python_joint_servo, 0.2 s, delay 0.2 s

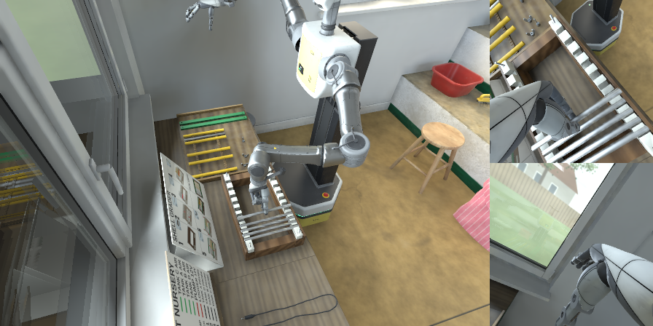R joints -12 128 29 112 -102 43 -115, 589 -353 493, 43 0 -90, 89 -15 43, 104, tips 9 -10 133, 25 112 135, 7 113 135, -11 113 131. L joints 31 75 -38 99 74 -85 -63, 536 583 100, -1 66 -75, 0 75 66, 0, tips 17 -39 135, 17 -62 136, 7 -48 68, -11 -47 60. Torso joints 731. Base. Camera 810 1207 1101, -20 -66 -73, -96 28 0
right.servo_j([-0.217, 2.230, 0.501, 1.948, -1.777, 0.747, -2.003])
right.gripper.move(0.104)
right.move_thumb(0.009, -0.010, 0.133)
right.move_index(0.025, 0.112, 0.135)
right.move_middle(0.007, 0.113, 0.135)
right.move_ring(-0.011, 0.113, 0.131)
left.servo_j([0.532, 1.314, -0.663, 1.732, 1.300, -1.488, -1.094])
left.gripper.move(0.000)
left.move_thumb(0.017, -0.039, 0.135)
left.move_index(0.017, -0.062, 0.136)
left.move_middle(0.007, -0.048, 0.068)
left.move_ring(-0.011, -0.047, 0.060)
torso.move(0.731)
base.move(0.000, 0.000, 0.000)

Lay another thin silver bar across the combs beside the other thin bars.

right.servo_j([-0.218, 2.229, 0.501, 1.947, -1.776, 0.746, -2.004])
left.servo_j([0.532, 1.306, -0.671, 1.721, 1.295, -1.490, -1.100])
left.move_thumb(0.017, -0.051, 0.131)
left.move_index(0.019, -0.050, 0.131)
left.move_ring(-0.011, -0.046, 0.060)
